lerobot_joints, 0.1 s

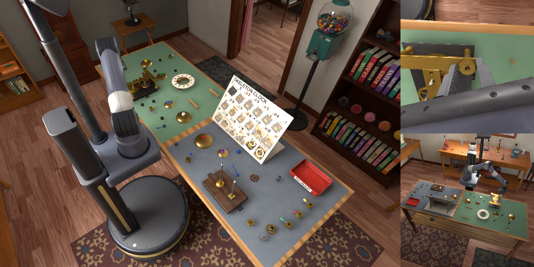R joints -71 63 50 0 67 -128, 255 580 106, 0 0 -100, -34 94 0, 34. Torso joints 577. Base. Camera -109 -792 1099, 38 52 -77, 80 -60 -1
{"j1.pos": -71.4, "j2.pos": 63.1, "j3.pos": 49.8, "j4.pos": -0.1, "j5.pos": 66.9, "j6.pos": -128.4, "grip.pos": 31, "t1.pos": 576.6, "forward.pos": 0.0, "left.pos": 0.0, "turn_left.pos": 0.0}

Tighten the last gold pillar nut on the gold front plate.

{"j1.pos": -71.4, "j2.pos": 63.1, "j3.pos": 49.7, "j4.pos": 0.0, "j5.pos": 67.0, "j6.pos": -155.9, "grip.pos": 31, "t1.pos": 576.6, "forward.pos": 0.0, "left.pos": 0.0, "turn_left.pos": 0.0}
